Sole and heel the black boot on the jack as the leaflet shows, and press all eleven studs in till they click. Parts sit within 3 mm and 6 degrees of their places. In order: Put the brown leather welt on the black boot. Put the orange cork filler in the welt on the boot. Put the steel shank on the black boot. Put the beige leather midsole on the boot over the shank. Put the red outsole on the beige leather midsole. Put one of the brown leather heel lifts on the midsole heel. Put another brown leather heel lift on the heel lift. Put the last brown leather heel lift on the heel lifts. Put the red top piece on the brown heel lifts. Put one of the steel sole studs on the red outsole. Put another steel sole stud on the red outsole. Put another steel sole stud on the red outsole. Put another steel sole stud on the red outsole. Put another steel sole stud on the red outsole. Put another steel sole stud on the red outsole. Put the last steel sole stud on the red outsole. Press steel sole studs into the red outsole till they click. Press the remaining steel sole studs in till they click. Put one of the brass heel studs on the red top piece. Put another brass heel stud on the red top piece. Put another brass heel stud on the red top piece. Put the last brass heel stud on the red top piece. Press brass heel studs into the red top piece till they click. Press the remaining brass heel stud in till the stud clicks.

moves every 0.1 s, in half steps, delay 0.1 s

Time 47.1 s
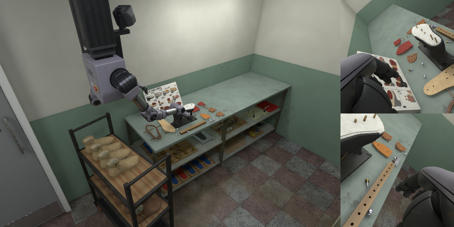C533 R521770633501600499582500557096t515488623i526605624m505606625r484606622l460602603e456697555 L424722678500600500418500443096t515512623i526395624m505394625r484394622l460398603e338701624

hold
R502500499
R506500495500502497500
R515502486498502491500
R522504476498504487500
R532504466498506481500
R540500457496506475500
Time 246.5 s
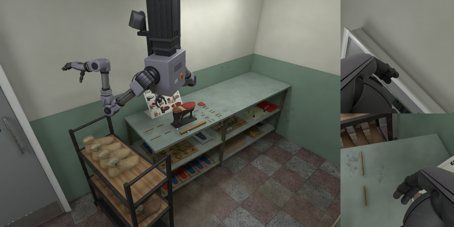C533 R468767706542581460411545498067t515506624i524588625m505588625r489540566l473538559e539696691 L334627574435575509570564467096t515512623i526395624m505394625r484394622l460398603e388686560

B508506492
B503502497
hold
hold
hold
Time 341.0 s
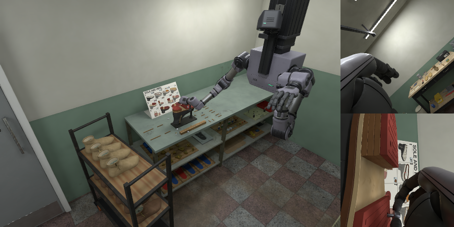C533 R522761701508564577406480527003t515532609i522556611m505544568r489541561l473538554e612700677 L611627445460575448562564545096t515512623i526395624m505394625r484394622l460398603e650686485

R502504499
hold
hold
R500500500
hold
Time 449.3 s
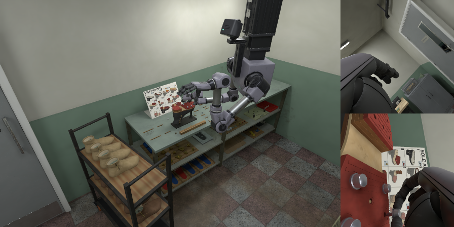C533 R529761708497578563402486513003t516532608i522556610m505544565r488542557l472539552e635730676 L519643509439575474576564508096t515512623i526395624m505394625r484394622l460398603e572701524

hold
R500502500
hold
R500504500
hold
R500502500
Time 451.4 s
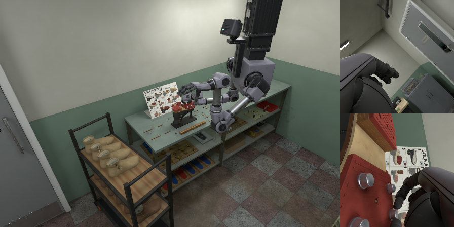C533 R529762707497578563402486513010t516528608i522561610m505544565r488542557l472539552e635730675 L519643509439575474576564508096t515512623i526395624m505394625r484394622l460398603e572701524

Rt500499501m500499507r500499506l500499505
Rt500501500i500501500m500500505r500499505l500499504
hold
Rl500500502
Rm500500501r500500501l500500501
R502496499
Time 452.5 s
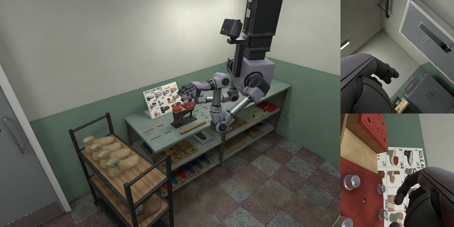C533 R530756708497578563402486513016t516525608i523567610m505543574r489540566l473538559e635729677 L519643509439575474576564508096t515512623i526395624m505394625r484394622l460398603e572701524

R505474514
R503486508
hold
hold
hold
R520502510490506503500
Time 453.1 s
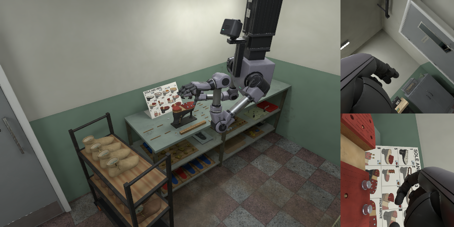C533 R530752710497578563402486513016t516525608i523567610m505543574r489540566l473538559e635729680 L519643509439575474576564508096t515512623i526395624m505394625r484394622l460398603e572701524

R543504520479514506500
R568510534469522509500
R583522540461526512500
R595538546457530513500
R599556548454530512500
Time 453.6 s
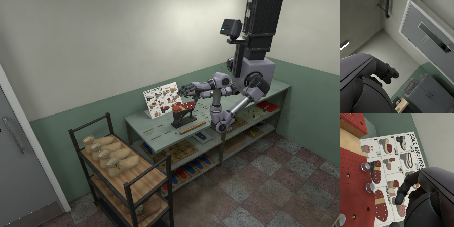C533 R543755715500589546405485529016t516525608i523567610m505543574r489540566l473538559e647720697 L518642508439575474576564508096t515512623i526395624m505394625r484394622l460398603e572701524

R593574543457530513500
R587590542458528511500
R575598533463524511500
R571602534466522511500
R566604530469520509500
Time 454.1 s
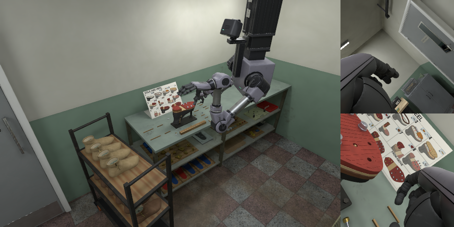C533 R566775725497599512417491555016t516525608i523567610m505543574r489540566l473538559e661695720 L519643509440575474576564508096t515512623i526395624m505394625r484394622l460398603e572701524

R561602527473518508500
R549588521478516507500
R538568517482512506500
R525548513488508504500
R517530509491506502500
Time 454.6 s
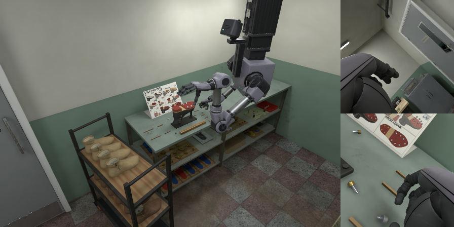C533 R580800731490599489427500569016t516525608i523567610m505543574r489540566l473538559e665701712 L519643508440575474576564508096t515512623i526395624m505394625r484394622l460398603e572701524

R508514504
hold
hold
R500500500
R497502500
R486512501500502500500
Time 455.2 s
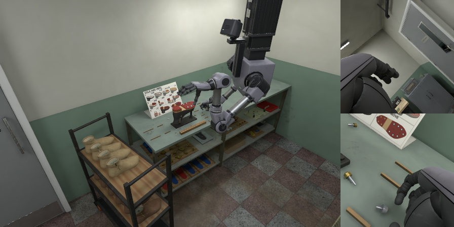C533 R582803731489598486429502570016t516525608i523567610m505543574r489540566l473538559e664701712 L519643509439575474576564508096t515512623i526395624m505394625r484394622l460398603e572701524

R473524501500504500500
R470532497
R479532499
R490524500502502499500
R496516501
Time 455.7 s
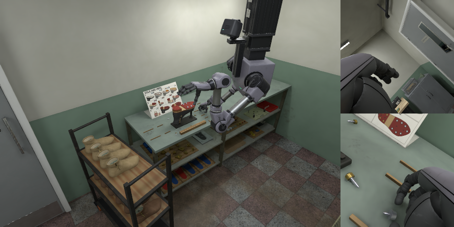C533 R576809731489598486430502571016t516525608i523567610m505543574r489540566l473538559e659710706 L519643508440575474576564508096t515512623i526395624m505394625r484394622l460398603e572701524

R500508500
hold
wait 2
R500500500
R500504500
R500506500
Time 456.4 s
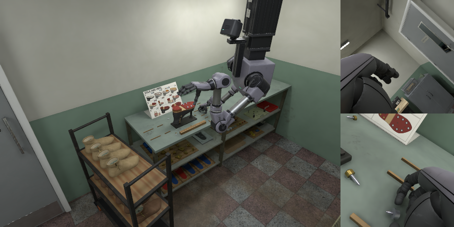C533 R576811731489599487431502572016t516525608i523567610m505543574r489540566l473538559e658711705 L519643509439575474576564508096t515512623i526395624m505394625r484394622l460398603e572701524

R500506500
R500504500
R502504499
R500500500t500501500
hold
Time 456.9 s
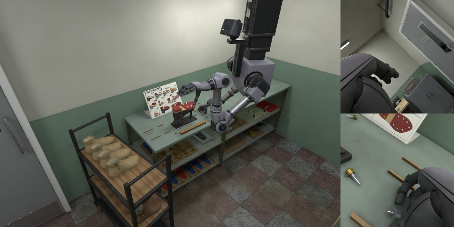C533 R576812731489599487430502572015t516525608i523567609m505543574r489540566l473538559e658711704 L519643509439575474576564508096t515512623i526395624m505394625r484394622l460398603e572701524

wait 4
R502500499t500502500i500498500
Rt500504500i500495500
hold
Rt500503500i500495500
Rt500502500i500495500
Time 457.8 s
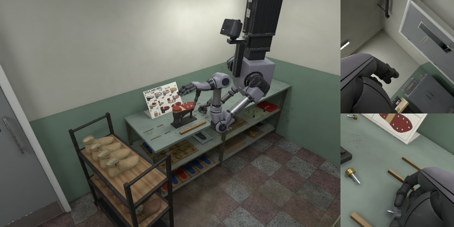C533 R576812731489599487431502572010t516529608i522563609m505543574r489540566l473538559e658711704 L519643509439575474576564508096t515512623i526395624m505394625r484394622l460398603e572701524

Ri500495500
Rt500502500i500495500
Rt500503500i500495500
Rt500499500i500499500
R500502500t500502499i500498498m500500499r500500499l500500499
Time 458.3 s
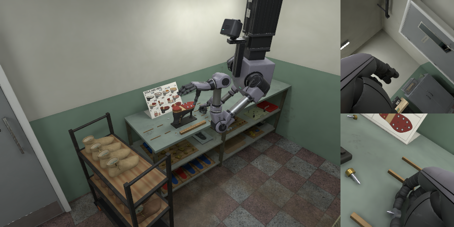C533 R576811731489599487431502572004t516531609i522557610m505543574r489540566l473538559e658711704 L519643509439575474576564508096t515512623i526395624m505394625r484394622l460398603e572701524

Rt500504498i500497497m500500497r500500497l500500497
Ri500497498
R500502500t500505499i499496499m500500497r500500497
Rt501504499i500497499m500500497r500500497l500500498
Rm500500497l500500498
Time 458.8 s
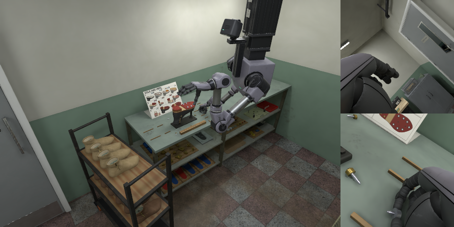C533 R576812731489599487431502572003t515532608i522556609m505543571r489540563l473538556e658711704 L519643509439575474576564508096t515512623i526395624m505394625r484394622l460398603e572701524

Ri500496498m500500497r500500497l500500498
Rm500500497r500501498l500501498
Rr500501498
Rm500501498
Rm500501498r500501498l500501499
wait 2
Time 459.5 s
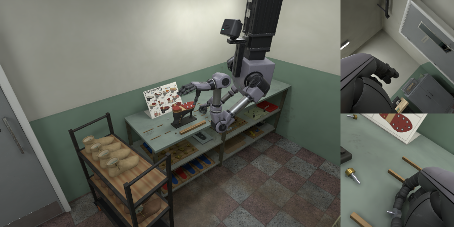C533 R576812731489599487430502572004t515532608i522556609m505544565r488542557l473539553e658711704 L519643509439575474576564508096t515512623i526395624m505394625r484394622l460398603e572701524

R500490500
R500476500
R497456500504498499500i500497499
R491438494512494499500t501502499i500498499m500500501r500500501
R485424487520490497500m500500502r500500502l500500501
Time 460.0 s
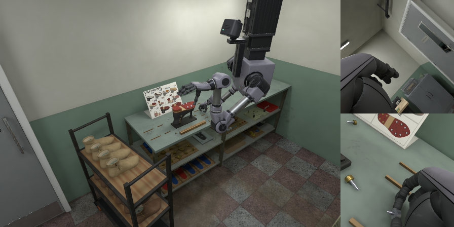C533 R576805731490599489430501571004t516532608i522556609m505544564r488542557l472539552e660708707 L519643509439575474576564508096t515512623i526395624m505394625r484394622l460398603e572701524

R478418481526488495500m500500503
R473412478531486494500i500497499r500500502l500499502
R470414477534484495500t500503499
R470416477535484493500t500504499i500496498
R471422479535484493500t500505499m500500499r500500499l500501499
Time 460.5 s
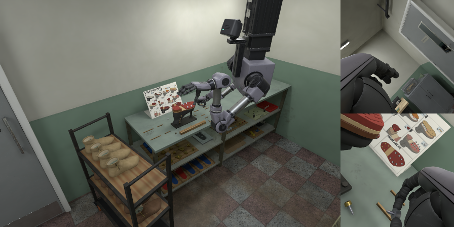C533 R569782727494598516421486559004t516532608i522556610m505544567r488542560l473538554e664701712 L519643509439575474576564508096t515512623i526395624m505394625r484394622l460398603e572701524

R470428477535484493500i500495498m500500498r500500498
R470432477535484493500l500501498
R473442478535486493500m500500498
R473448478535484493500
R473456478534484495500
